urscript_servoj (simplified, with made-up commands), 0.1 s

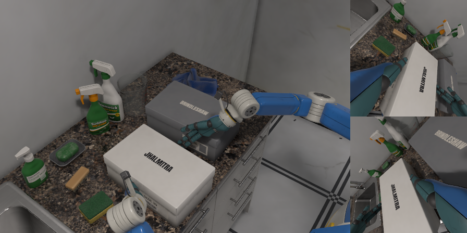R joints 54 46 -40 108 69 -59 131, 602 22 1080, 7 97 -23, 65 -22 -73, 27, tips 55 104 74, 26 141 100, 4 151 105. L joints 35 42 1 93 85 -88 86, 611 196 1079, -9 -97 -21, -68 -10 73, 27, tips 56 -104 74, 26 -140 102, 4 -153 102. Torso joints 604. Base. Camera 166 702 1972, 43 -59 -69, -81 -59 0
right: servoj([0.9418, 0.7972, -0.6897, 1.8764, 1.2031, -1.0358, 2.2809])
right: rq_move(182)
right: set_thumb([0.055, 0.104, 0.074])
right: set_index([0.026, 0.141, 0.100])
right: set_middle([0.004, 0.151, 0.105])
left: servoj([0.6158, 0.7336, 0.0173, 1.6151, 1.4797, -1.5289, 1.4925])
left: rq_move(182)
left: set_thumb([0.056, -0.104, 0.074])
left: set_index([0.026, -0.140, 0.102])
left: set_middle([0.004, -0.153, 0.102])
set_torso([0.604])
set_base([0.000, 0.000, 0.0000])

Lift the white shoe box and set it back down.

right: servoj([0.8615, 0.7868, -0.7081, 1.8689, 1.1756, -0.9557, 2.2051])
right: set_index([0.027, 0.143, 0.097])
right: set_middle([0.004, 0.154, 0.101])
left: servoj([0.5495, 0.6977, 0.0042, 1.6238, 1.4538, -1.4747, 1.4354])
left: rq_move(181)
left: set_index([0.027, -0.142, 0.098])
set_base([0.000, 0.000, 0.0001])
